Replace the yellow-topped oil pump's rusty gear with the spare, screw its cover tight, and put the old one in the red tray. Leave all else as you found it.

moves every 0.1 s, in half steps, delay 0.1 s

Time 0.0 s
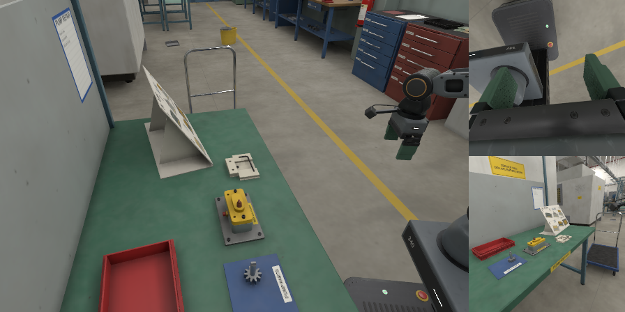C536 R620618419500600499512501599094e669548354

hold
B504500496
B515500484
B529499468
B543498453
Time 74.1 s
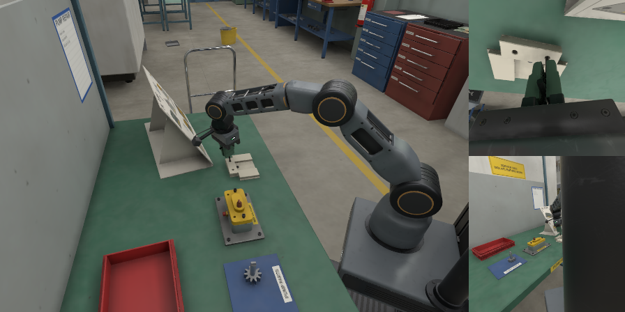C536 R494645451512599509440500580005e562576410

R500500500500500500520
hold
hold
hold
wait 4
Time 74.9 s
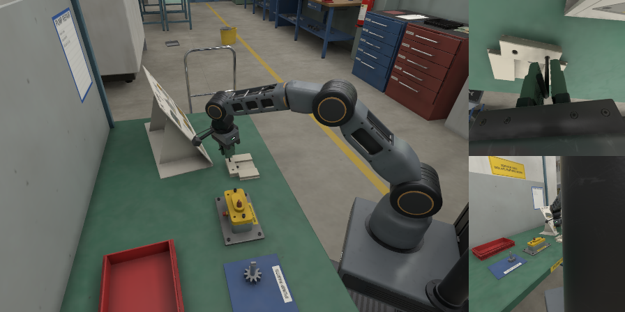C536 R494645451512599509440500580018e562576410

hold
hold
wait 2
R499474498
R496448493500502500526
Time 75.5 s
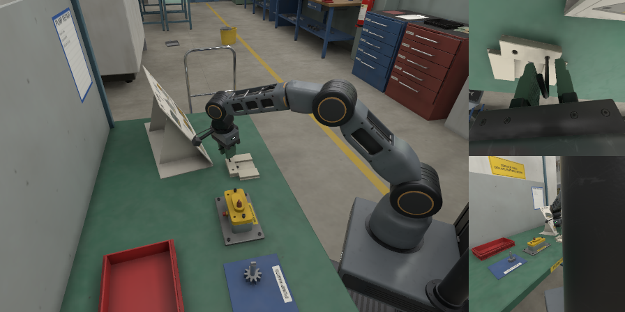C536 R494645451512599509440500580025e562576410

R493428481501514502500
R496428467502528503500
R502450447503554508500
R510480430505576511500
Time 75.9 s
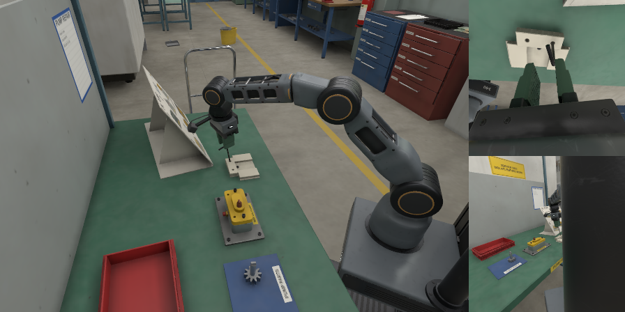C536 R493630446511599509453498588029e564573408

R512496421505586511500
R512496421503586512500
R512496421500588512500
R514496420499590510500
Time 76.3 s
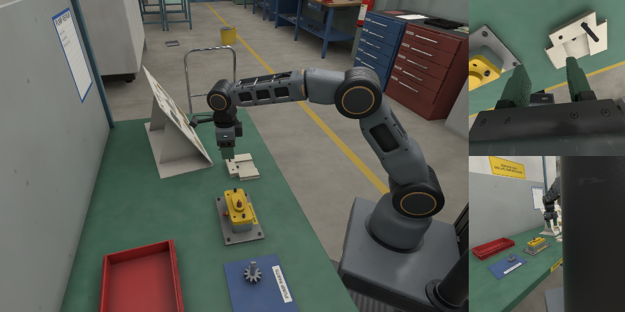C536 R495629429507600506514493599051e570565400

R514496420501590509500
R514496418500588507500
R514500413498588508500
R514506410498584508500
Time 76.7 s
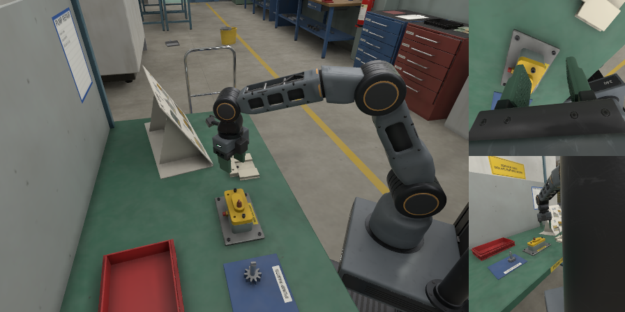C536 R498628412504600503572495569051e576559393

R515514408497572507500
R512520414496554505500
R506518435497536502500
R504514455498522501500
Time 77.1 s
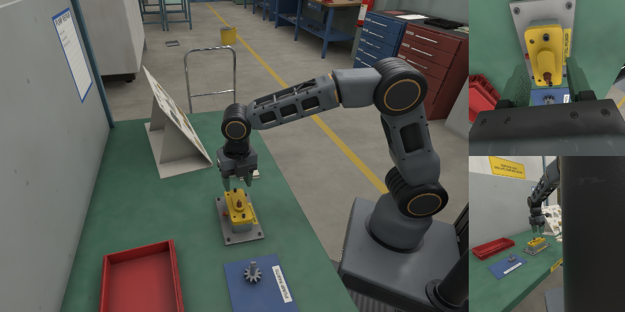C536 R501631393501600501596499527051e581556387

R503508479498510501500
hold
hold
hold
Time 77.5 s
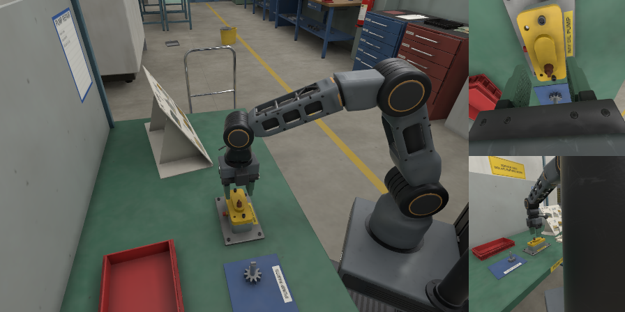C536 R501633389500600501598500520051e582555385

R500522500
R500546500
R500552500
R500540500
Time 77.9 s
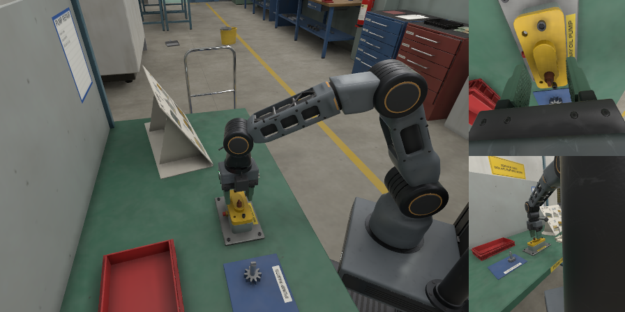C536 R501639389500600500598500520051e580556385

R500522500
hold
hold
R501500502500500500460
R501500502500500500460
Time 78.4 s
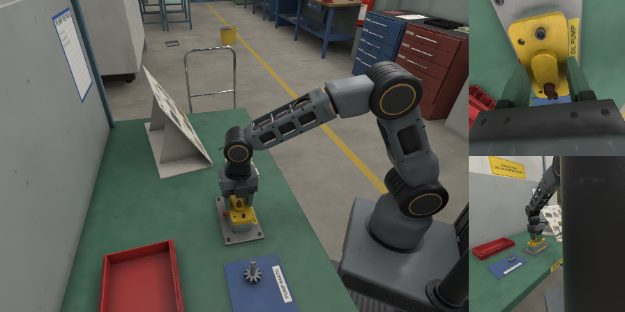C536 R501643389500600500598500520051e578557385

R500500500500500500460
hold
hold
R500500500500500500460
R500500500500500500467
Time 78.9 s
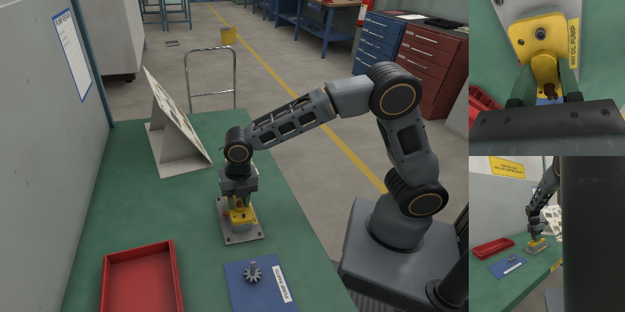C536 R501643389500600500598500520030e578557385

hold
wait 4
R500480500
R500460500
R500440500
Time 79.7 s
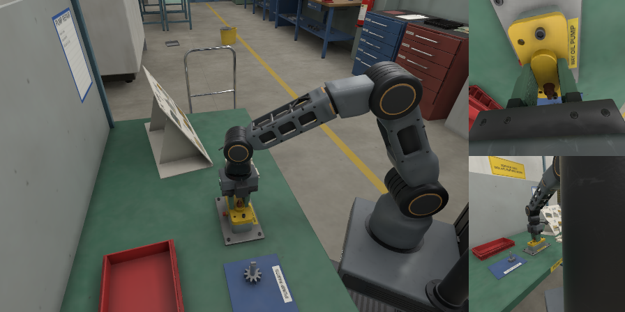C536 R501642389500600500598500520030e579557385

R504430502
R522432505
R547448511
R579476516
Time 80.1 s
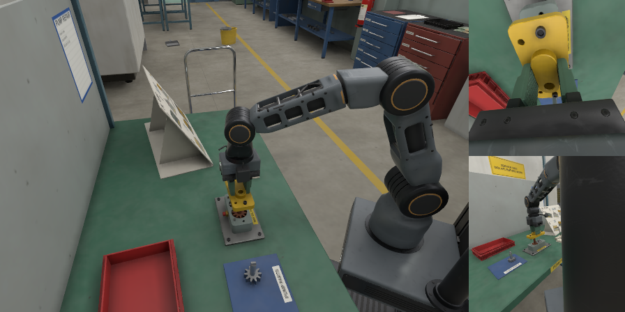C536 R503629389500600500598500520030e584554385

R598504521
R594542521
R569574516
R539594509
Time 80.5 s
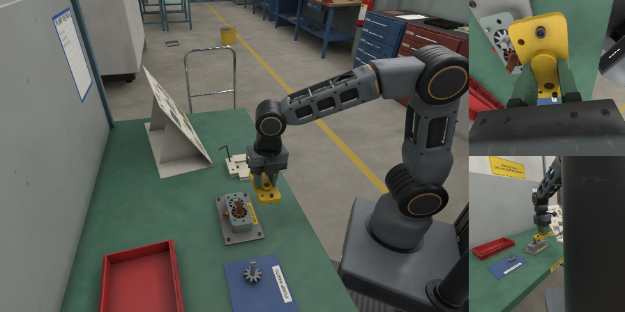C536 R522629393499600500598501520030e600549385

R514590503
R503574501
R500552500
R500536500
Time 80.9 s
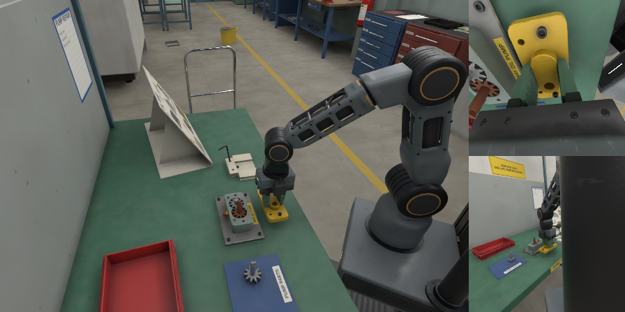C536 R527648394500600500598500520030e596550386

R500524500
R502512499
hold
R500502500
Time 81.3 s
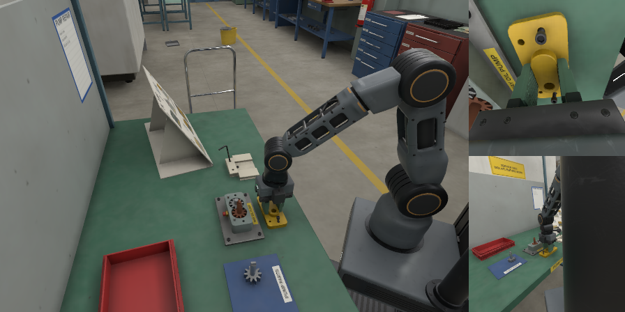C536 R527654394500600500598500520030e592551386

hold
R500498500
hold
hold
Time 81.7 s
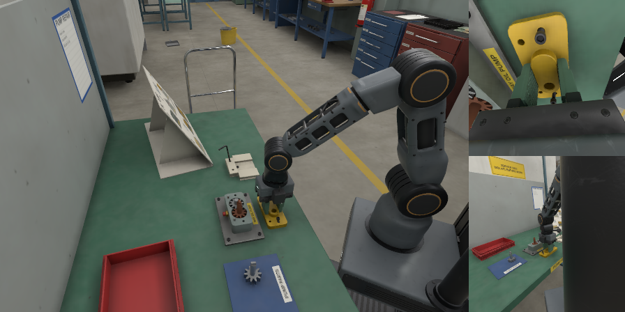C536 R527654394500600500598500520030e593551386

hold
R500500500500500500520
hold
hold
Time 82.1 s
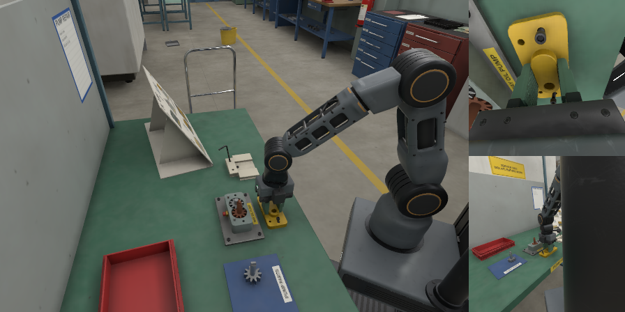C536 R527654394500600500598500520030e593551386

hold
hold
hold
hold
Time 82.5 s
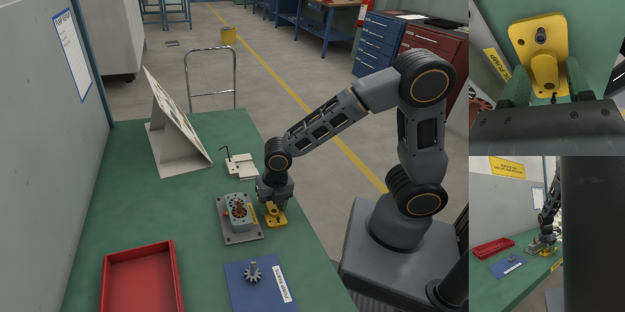C536 R527654394500600500598500520050e593551386

hold
R500476500
R498448501500498500480
R493422497500486500500
R484412494500470500500
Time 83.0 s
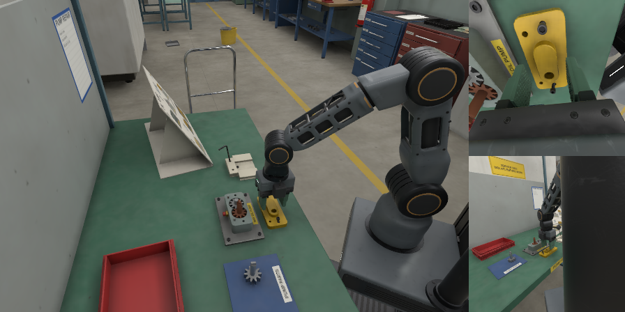C536 R526647394500600500598500522050e596550386

R472430489500444500500
R462462484499422498500
R455482481501412497500
R455492481500410500500
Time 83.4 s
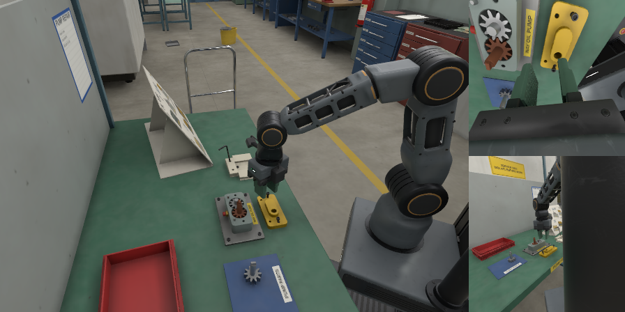C536 R520634391500600500578500563030e598549385

R455494481500410500500
R456496483500412500500
R456498483500418500500
R457500485500428500500
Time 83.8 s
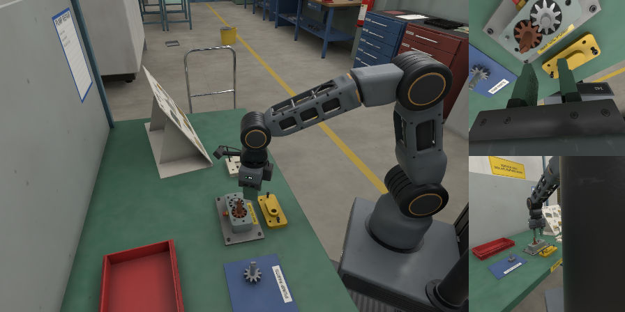C536 R510633387501600500523500597030e590552385

R462502484501446502500
R471504488501464502500
R484502494500480500500
R493502497
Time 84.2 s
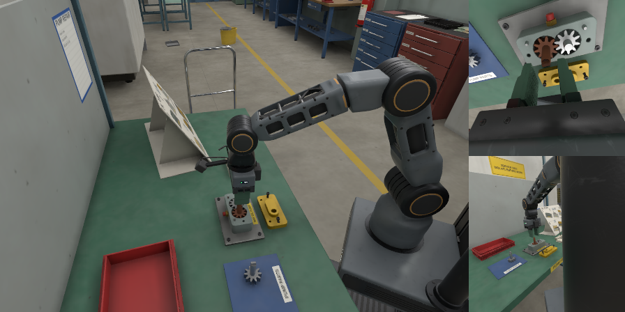C536 R503633384500600500487500599030e583555384

hold
R500500500
R500502500
R500520500
R500542500
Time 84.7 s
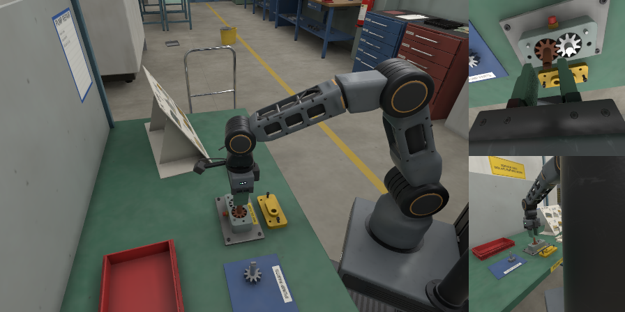C536 R502634384500600500486500599030e582555384

R498546501
R500536500
R501520502
R500506500
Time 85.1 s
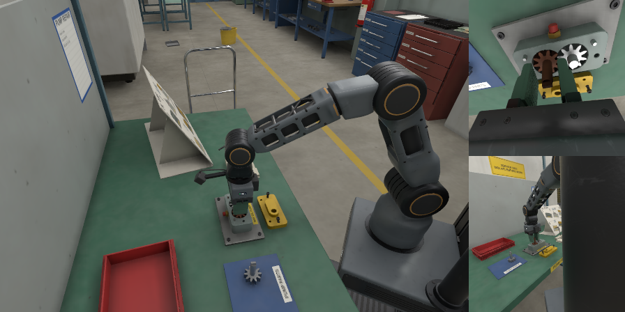C536 R502643384501600500486500599030e579557384

hold
R500500500498500501470
hold
hold
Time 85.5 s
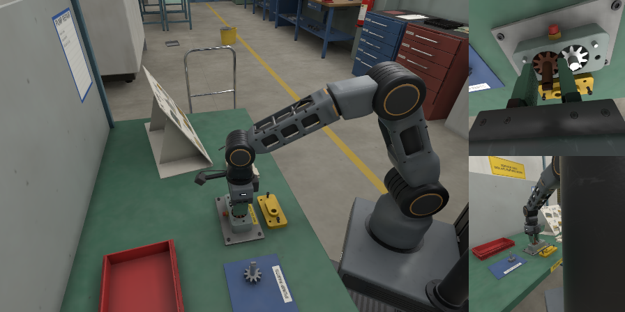C536 R502643384500600500486500599030e579557384

hold
hold
hold
hold
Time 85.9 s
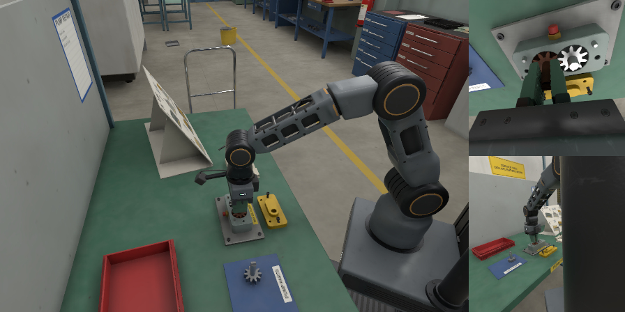C536 R502643384500600500486500599013e579557384

hold
R500486500
R500472500
R502460499
R505458497
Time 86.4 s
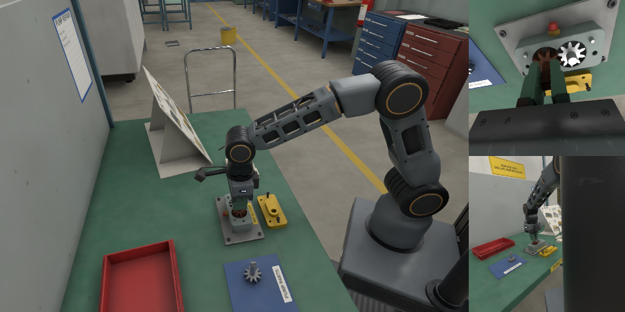C536 R502639384500600500486500599013e580556384

R533470484500498500500
R564484467500494500500
R595498452500488500500
R607508444500486500500
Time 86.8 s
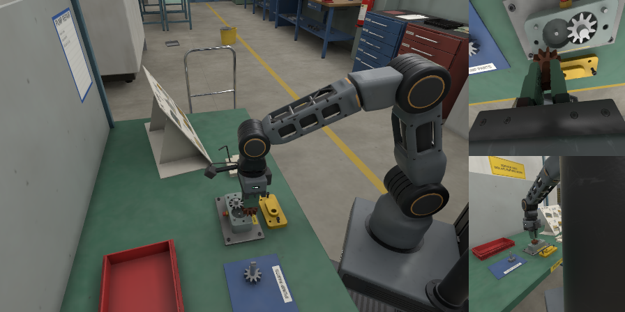C536 R512634379499600500483500598013e588553383

R610520445502488499500
R598532450501490497500
R562552468499494498500
R525564487
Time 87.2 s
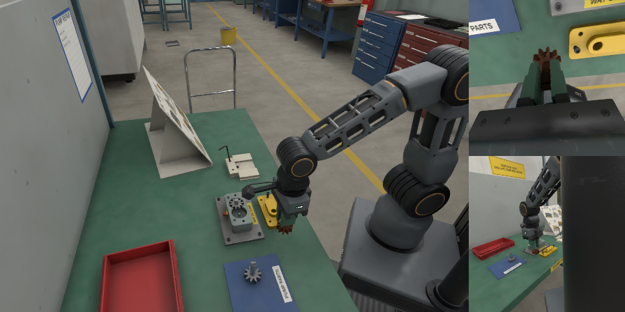C536 R533639368500600500474499597013e605548382

R503556498
R500536500
R500516500
R500506500500498500500
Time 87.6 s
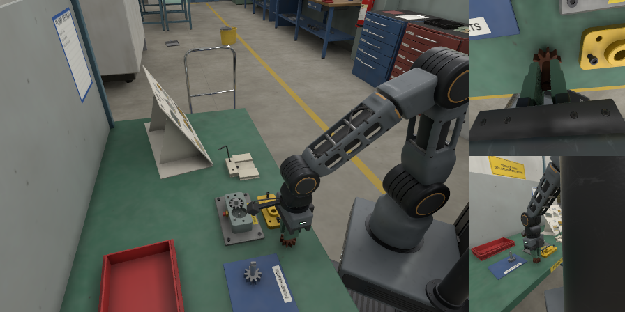C536 R535650367500600500474500597013e601549381

hold
R500502500500500500500
hold
R500500500
R500498500500500500519
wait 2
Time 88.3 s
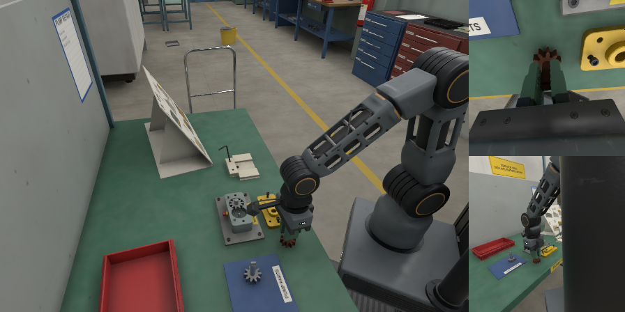C536 R535650367500600500473500596013e601549381

hold
hold
hold
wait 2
R501472502
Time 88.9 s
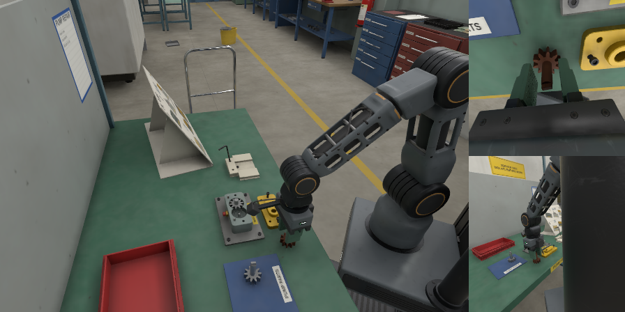C536 R534650367500600500473500596032e601549381

R496446498
R479438478
R454448453
R433472431
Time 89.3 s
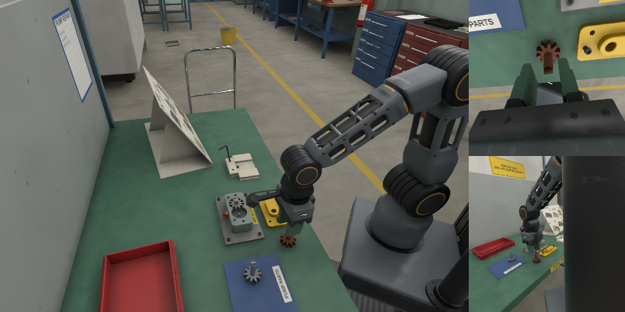C536 R533641365500600500473500596032e604548381

R421494420500498500500
R421506420
R429506429
R447504446
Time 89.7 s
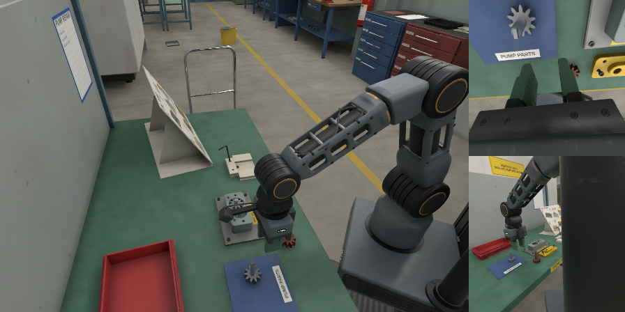C536 R517637350500600500472500596032e590552375

R466504465498498501500
R482502483
hold
hold
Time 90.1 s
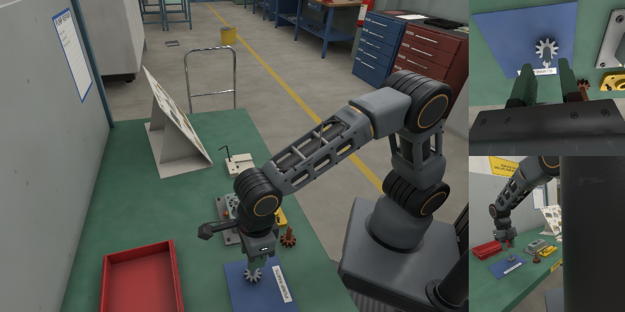C536 R508638342500600500472500596032e582557370

hold
R504526502
R507550503
R504552502
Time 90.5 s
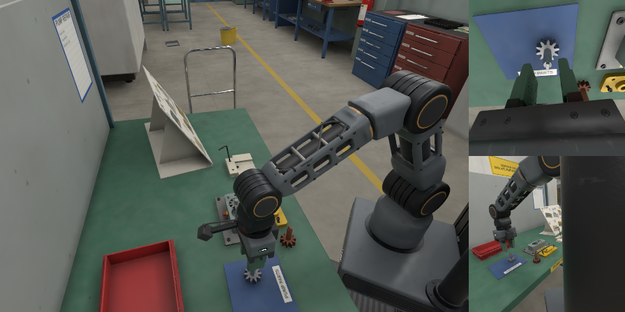C536 R509640342500600500472500596032e582557370

R503542501
R500524500
hold
hold
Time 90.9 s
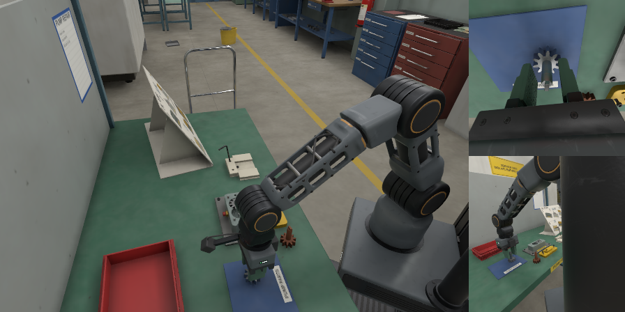C536 R509649342500600500472500596032e579558369

R501498502500500500468
hold
R500500500
hold
hold
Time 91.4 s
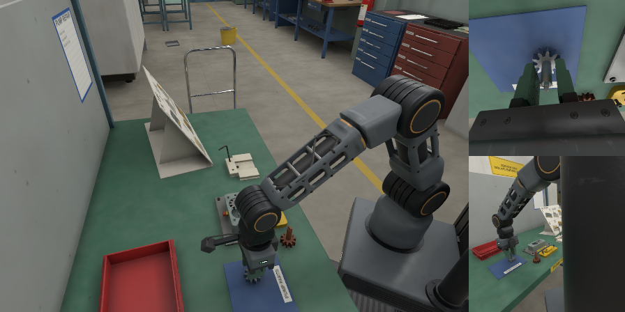C536 R509649342500600500472500596021e579558369

hold
hold
hold
R500474500
R500448504
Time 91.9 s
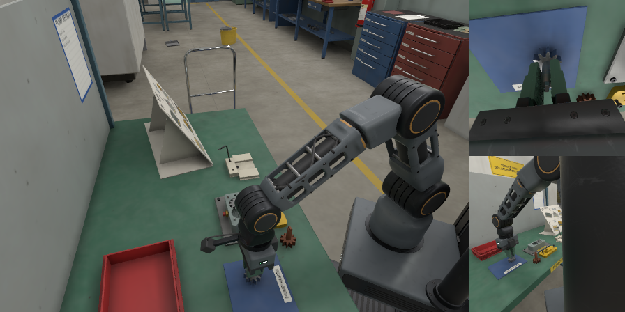C536 R509649342500600500472500596013e579558369

R498426520500502500500
R492420540500504500500
R488444574500506500500
R483478601500508500500
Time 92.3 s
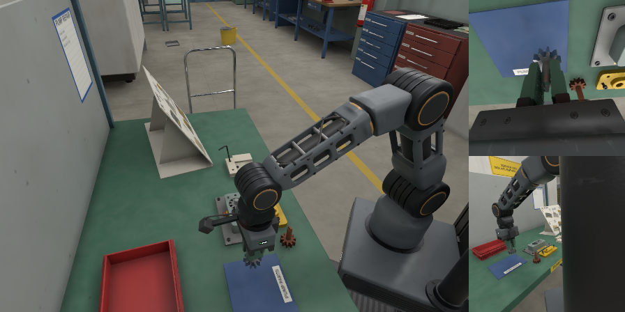C536 R509635346500600500473500596013e584555372

R480498614502510499500
R481502612502510499500
R483508603502510499500
R484514591500510500500
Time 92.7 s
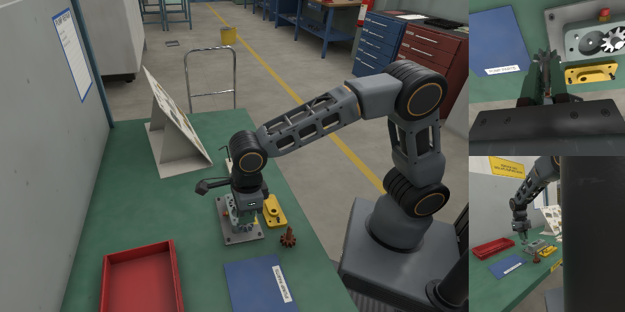C536 R505633369500600500480500598013e584554379

R488516564501508502500
R493516542501506502500
R496510519
R499504506
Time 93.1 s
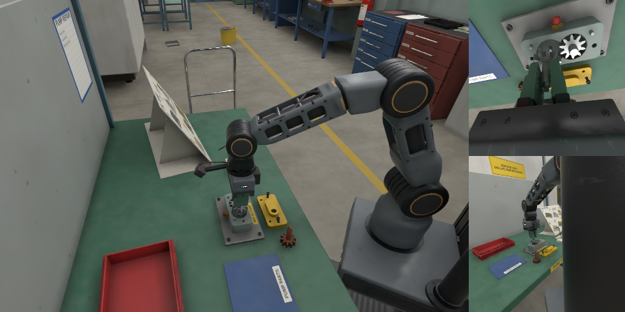C536 R503636384500600500486500599013e582555384

R500500500
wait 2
R500502500
R500506500
R500508500
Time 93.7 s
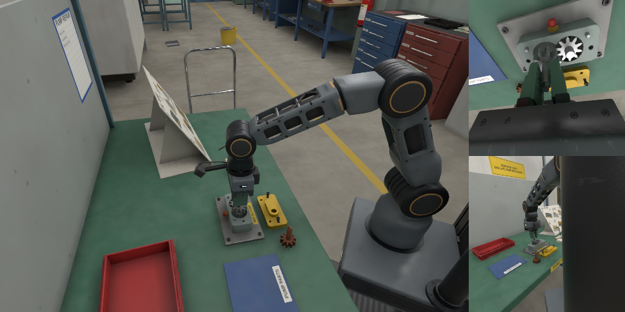C536 R502637384500600500486500599013e581556384

R500508500
R500508500
R500510500
R502510499
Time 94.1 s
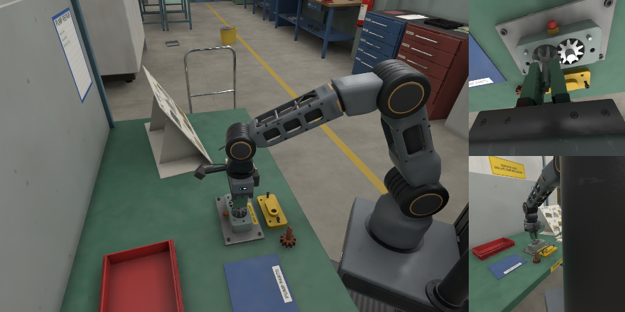C536 R502639384500600500486500599013e581556384

R502508499
R500508500
R500508500
R500508500
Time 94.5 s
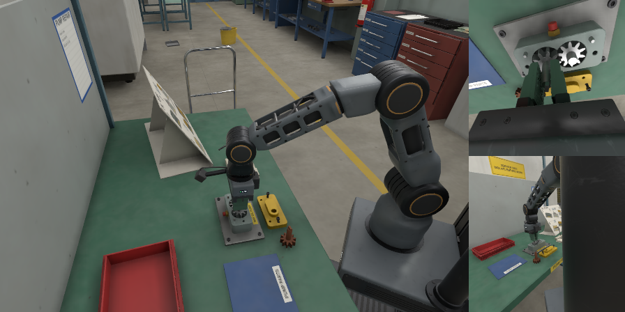C536 R502641384500600500486500599013e580556384

R500508500
R500508500
R500508500
R500506500
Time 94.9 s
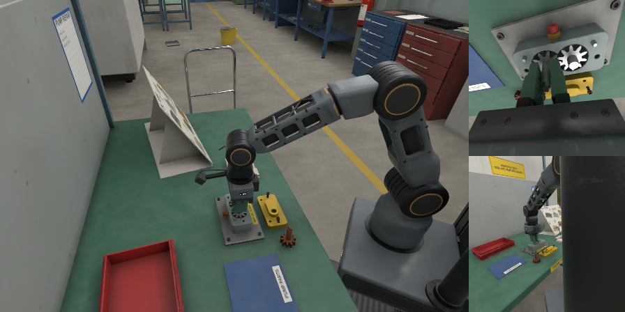C536 R502643384500600500486500599013e579557384

hold
hold
R500498500
R500498500502500499521
hold
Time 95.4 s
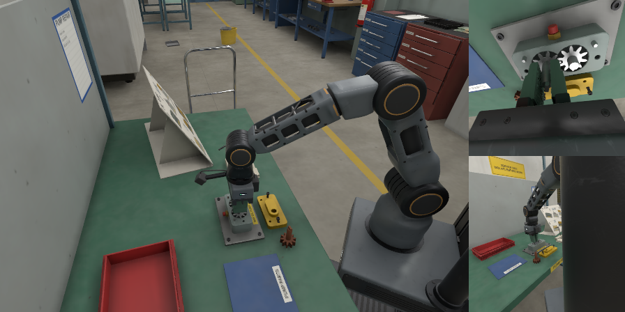C536 R502643384500600500486500599013e579557384

hold
hold
hold
hold
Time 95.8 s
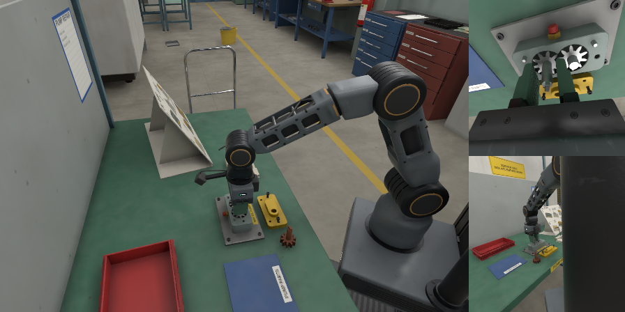C536 R502643384500600500486500599031e579557384

hold
hold
R500476500
R503450501500504500516
R516440506500524500500
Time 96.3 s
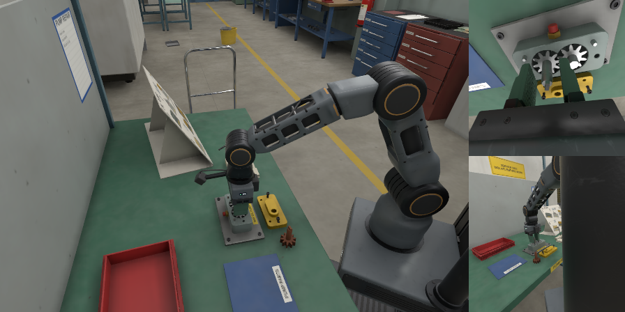C536 R502641384500600500486500599034e580556384

R529450512500548500500
R540472518500568500500
R548492519500582500500
R551502520498586501500
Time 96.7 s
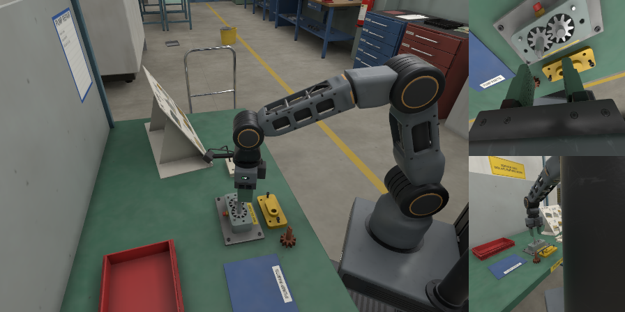C536 R508631386500600501518500598045e588553384

R551504520498586501500
R551508520499586498500
R548516519499586498500
R541530517500576500500
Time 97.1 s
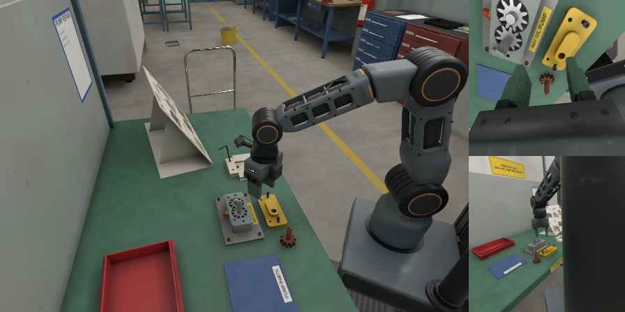C536 R519632391500600500574500567050e597550385

R533544515500564500500
R523546509500546500500
R512538504500528500500
R504522502500514500500
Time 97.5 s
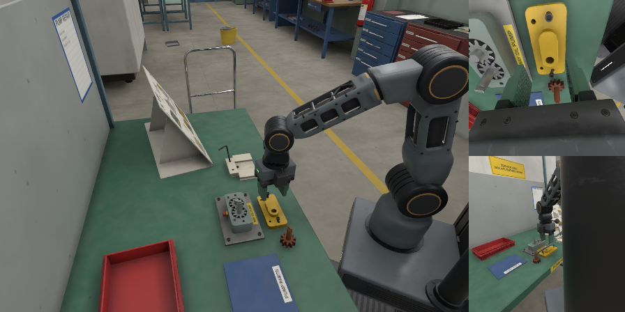C536 R526640394500600500597500526050e600549386

hold
R500500500
hold
R500504500
R500526500
